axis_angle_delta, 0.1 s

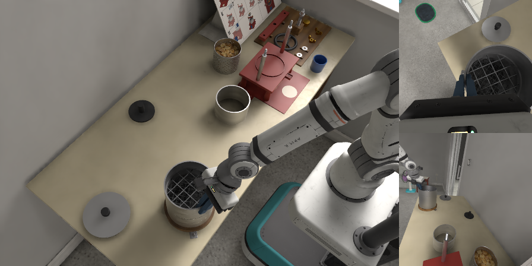R 347 432 939, 16 44 -89, 94 -35 0, 4. Camera 170 702 1879, 31 -41 -86, -76 -65 4

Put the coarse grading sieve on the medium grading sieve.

position: 0.0 0.0 0.0; rotation: -0.01 0.01 -1.00 0.5; gripper: 2.5
